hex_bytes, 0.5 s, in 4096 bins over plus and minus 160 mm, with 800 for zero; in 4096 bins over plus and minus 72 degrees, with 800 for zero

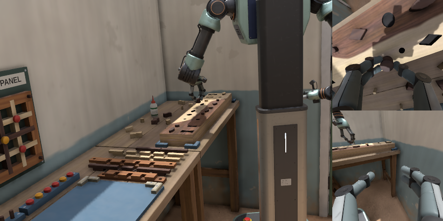R 696 459 1935, -72 21 66, 67 0 74, 58, tips 0 -38 146, 12 37 147, -12 37 147. L 148 427 1996, 5 100 6, -75 8 -65, 22, tips 0 20 145, 12 -19 147, -12 -20 147. Base. Camera 534, -2 23 97, 100 9 0

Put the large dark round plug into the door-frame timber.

8007FE7F880080080089F800800800800800800800800800B1C7C57E884B8067FEF0E800800800800800800800800800800800800
